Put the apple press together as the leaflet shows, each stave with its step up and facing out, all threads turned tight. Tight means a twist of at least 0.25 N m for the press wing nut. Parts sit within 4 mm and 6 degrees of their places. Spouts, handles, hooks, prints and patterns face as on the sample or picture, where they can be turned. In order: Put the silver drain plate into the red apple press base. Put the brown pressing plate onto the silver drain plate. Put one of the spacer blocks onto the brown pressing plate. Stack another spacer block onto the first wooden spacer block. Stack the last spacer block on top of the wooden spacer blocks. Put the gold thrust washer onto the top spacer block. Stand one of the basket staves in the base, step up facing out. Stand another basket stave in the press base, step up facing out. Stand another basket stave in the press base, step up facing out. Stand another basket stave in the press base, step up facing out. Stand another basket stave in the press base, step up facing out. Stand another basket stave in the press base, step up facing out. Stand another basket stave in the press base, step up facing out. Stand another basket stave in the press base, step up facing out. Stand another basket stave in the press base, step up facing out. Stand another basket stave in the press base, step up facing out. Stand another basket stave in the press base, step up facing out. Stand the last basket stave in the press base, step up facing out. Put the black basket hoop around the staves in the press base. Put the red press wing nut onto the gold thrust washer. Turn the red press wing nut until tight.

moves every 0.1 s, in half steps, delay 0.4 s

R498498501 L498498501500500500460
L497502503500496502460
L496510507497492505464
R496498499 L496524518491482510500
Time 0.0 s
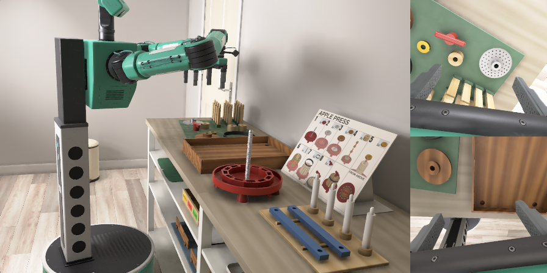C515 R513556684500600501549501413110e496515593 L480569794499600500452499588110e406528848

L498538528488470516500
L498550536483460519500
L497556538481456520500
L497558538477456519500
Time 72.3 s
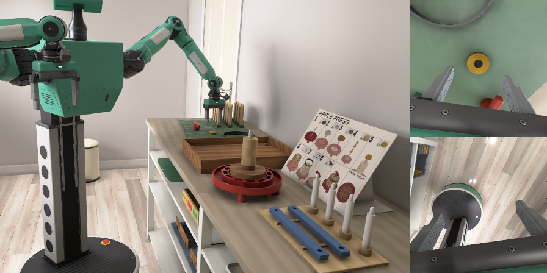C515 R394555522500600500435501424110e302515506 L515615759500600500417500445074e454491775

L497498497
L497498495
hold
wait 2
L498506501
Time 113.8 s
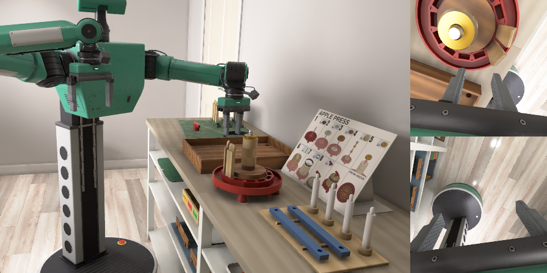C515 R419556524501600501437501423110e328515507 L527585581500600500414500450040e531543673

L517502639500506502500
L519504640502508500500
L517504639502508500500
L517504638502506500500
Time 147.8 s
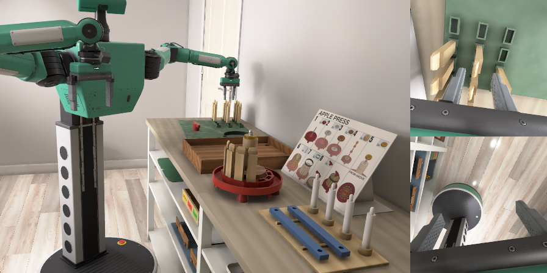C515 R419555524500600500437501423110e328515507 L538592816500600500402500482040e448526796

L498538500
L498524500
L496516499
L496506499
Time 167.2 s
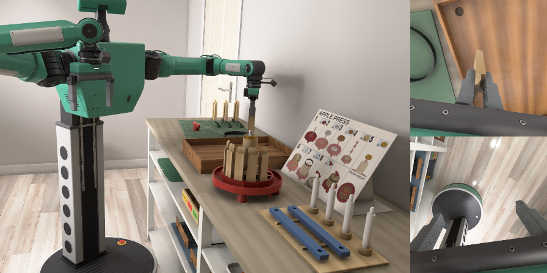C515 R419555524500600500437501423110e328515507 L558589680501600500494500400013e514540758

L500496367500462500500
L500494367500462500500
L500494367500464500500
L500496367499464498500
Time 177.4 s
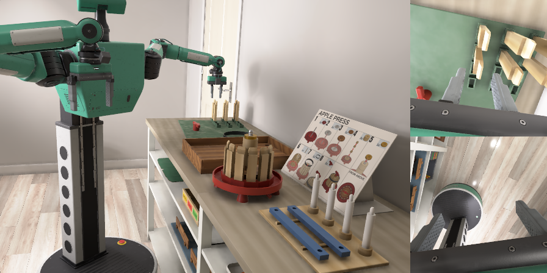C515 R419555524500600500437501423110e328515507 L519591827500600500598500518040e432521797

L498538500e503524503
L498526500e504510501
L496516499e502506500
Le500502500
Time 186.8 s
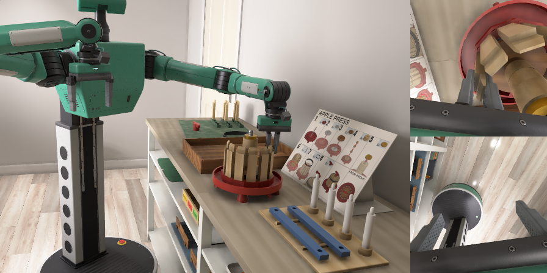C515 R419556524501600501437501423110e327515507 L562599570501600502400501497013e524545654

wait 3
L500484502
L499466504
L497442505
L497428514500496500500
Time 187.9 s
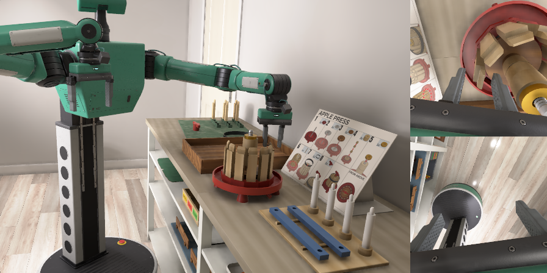C515 R419556524501600501437501423110e327515507 L562591570501600502400501496040e524542655

L486504632500454502500
L483504636500452502500
L482504638500450502500
L484502638500450502500
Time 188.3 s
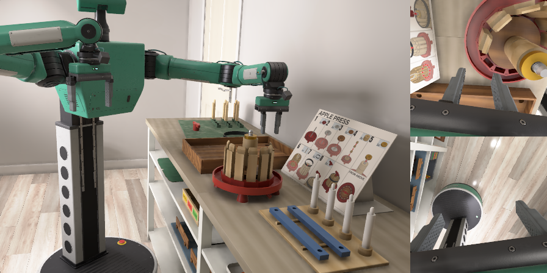C515 R419556524501600501437501423110e327515507 L561584587500600502403501475040e531541674

L484504638500450502500
L484504638501450502500
L485504636501450502500
L485502636500450500500
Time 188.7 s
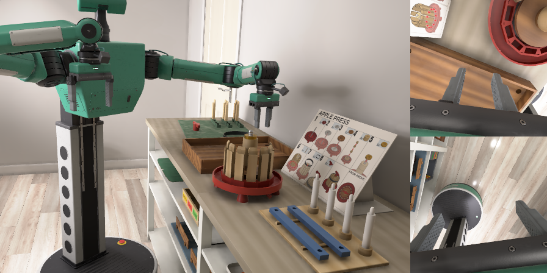C515 R419555524501600501437501423110e327515507 L558585612500600501415501447040e534544696

L485504636500452500500
L485502636500452502500
L483504636500450502500
L485502636500450500500
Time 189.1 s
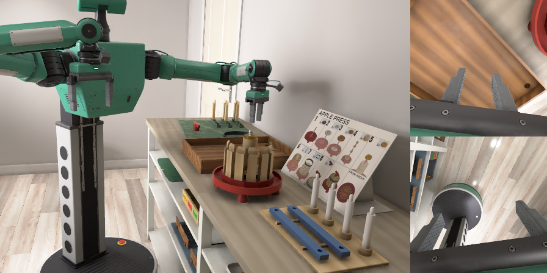C515 R419555524501600501437501423110e327515507 L555585640499600501439500420040e530545724

L483502636502452500500
L483502634501452502500
L483502634500452502500
L485502634500452500500
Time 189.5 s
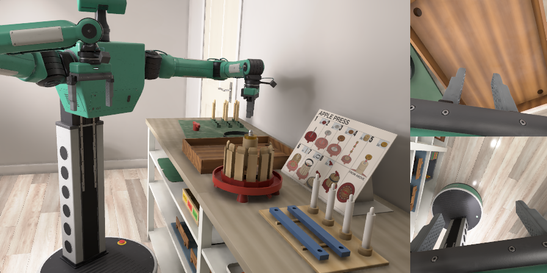C515 R419555524500600500437501423110e328515507 L552586668499600500472500404040e519542751

L485502634500452500500e405468572
L485502634500450500500e406472560
L485502634500450500500e408474550
L483502634500452500500e410474543
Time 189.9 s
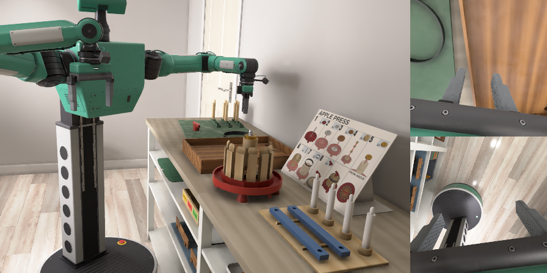C515 R419555524500600500437501423110e328515507 L549587697499600500507500400040e501535772

L483502634500452500500
L483502634500452500500
L483502634502452500500
L485502634502452500500e432484517
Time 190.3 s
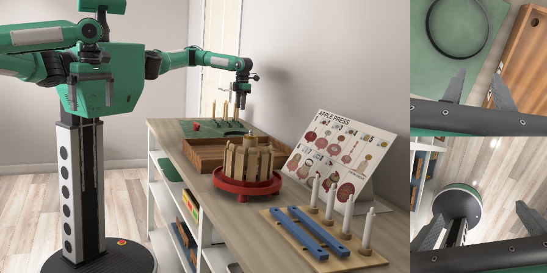C515 R419555524500600500437501423110e328515507 L546588729499600499545500411040e475527788

L486502632500452500500e441492513
L486502632500450500500e448494510
L485500634502450500500e459494507
L483502636502452499500e466494504
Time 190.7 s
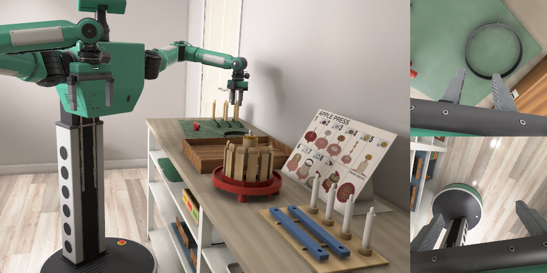C515 R419555524500600500437501423110e328515507 L544588753499600499570500429040e462523793

L483502634502452499500e470496503
L483502634500452500500e483500502
L485502634500452500500e496502501
L484502630502452500500e502508500
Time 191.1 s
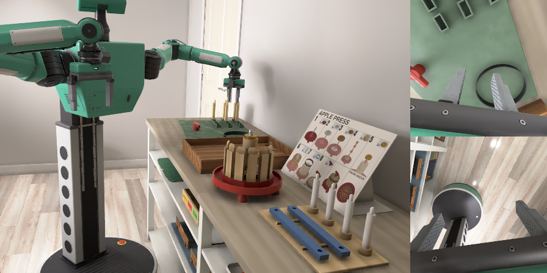C515 R419555524500600500437501423110e328515507 L541589782499600499591500459040e451521795

L486500614502458500500e511504498
L488500596502466500500e519504498
L492500568502476500500e515504497
L495498540500484498500e510506500
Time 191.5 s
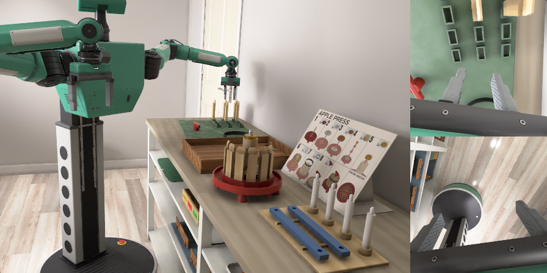C515 R419555524500600500437501423110e328515507 L537590813500600499600500497040e447522796

L496498518
hold
L498498500502500500500
hold
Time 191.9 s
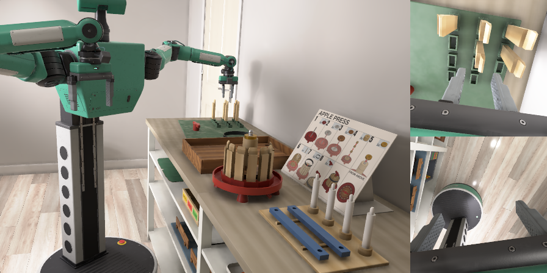C515 R419555524500600500437501423110e328515507 L536590828500600500599500516040e450522796

hold
hold
hold
L495496497
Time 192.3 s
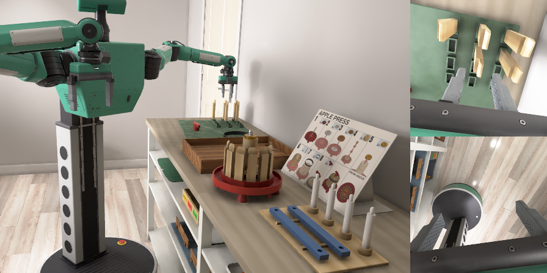C515 R419555524500600500437501423110e328515507 L536590830500600500598500518040e450523795

L493496494
hold
hold
hold
L498508501
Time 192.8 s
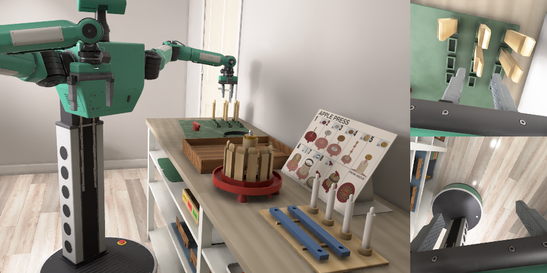C515 R419555524500600500437501423110e328515507 L536590829500600500598500518040e450523796

L500520502500502500500
L500540502
L498552500
L498552500
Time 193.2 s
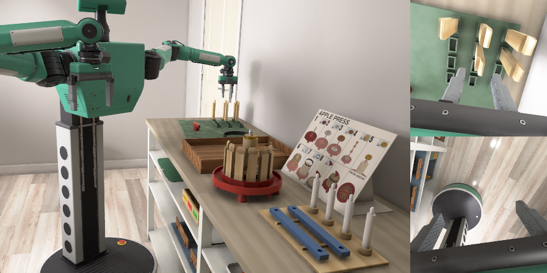C515 R419555524500600500437501423110e328515507 L536590829500600500598500518040e449522796

L498540500e506520501
L498528500
L496516499
L496506499
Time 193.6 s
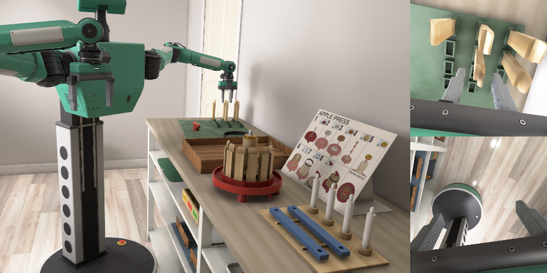C515 R419555524500600500437501423110e328515507 L536600829500600500599500517040e451525796

hold
L498498500
L498498500500500500460
hold
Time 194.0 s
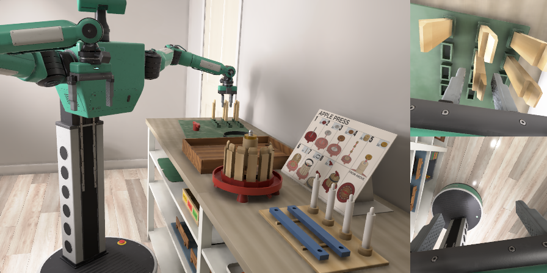C515 R419555524500600500437501423110e328515507 L536606829500600500599500517040e452528796

hold
hold
hold
hold
hold
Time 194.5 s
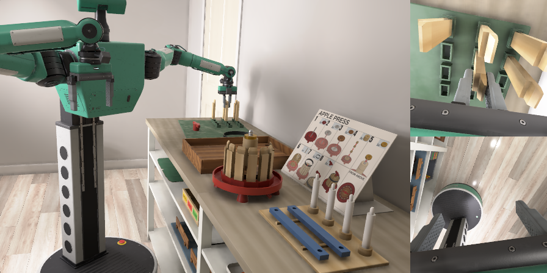C515 R419555524500600500437501423110e328515507 L536606829500600500599500517013e452528796

hold
L498482501
L498464500
L498442491500504500500
L499428477500508498500e485476501
L500438449500516500500e479482501
L502460420498524500500
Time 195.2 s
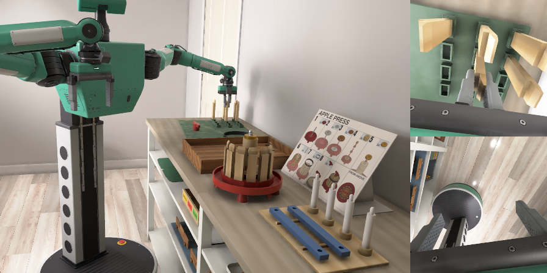C515 R419555524500600500437501423110e328515507 L536605829500600500599500517013e452527796

L509480391498534500500
L511490373500540500500
L511494363500544500500e504496499
L510496363498544500500e511500498
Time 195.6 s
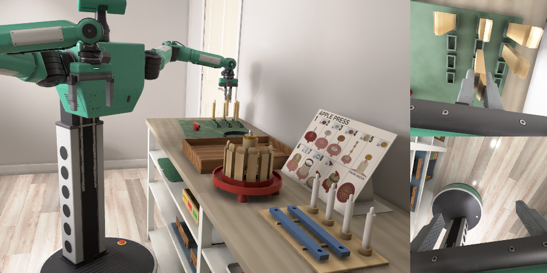C515 R419555524500600500437501423110e328515507 L536592824500600501599500511013e449523796

L510496363498544500500e523504497
L510494363498544500500e534506496
L511494363498542500500e543508494
L512494361498542500500e551510491
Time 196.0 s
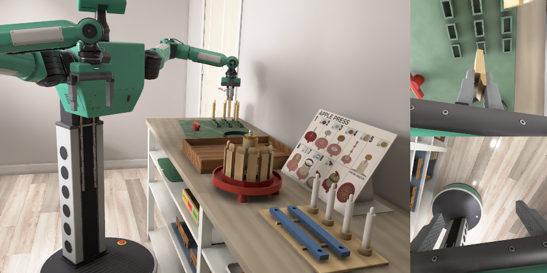C515 R419555524500600500437500423110e328515507 L539590799500600501599501483013e447520796

L512496361500544500500e562514488
L511494363500544500500e572518484
L511494365498544501500
L509494365498544501500
